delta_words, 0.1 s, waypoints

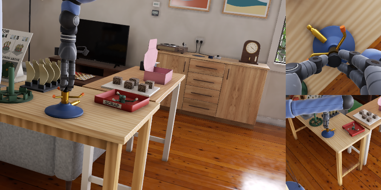R -283 311 1157, 0 100 0, 35 0 -94, 19, tips 0 -22 175, 15 20 178, -15 19 177. Base. Camera 431, 3 26 96, 99 -12 0

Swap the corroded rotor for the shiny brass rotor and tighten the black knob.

R right 2 cw 43 close 14t500525488i500478492m500479492 B500500500
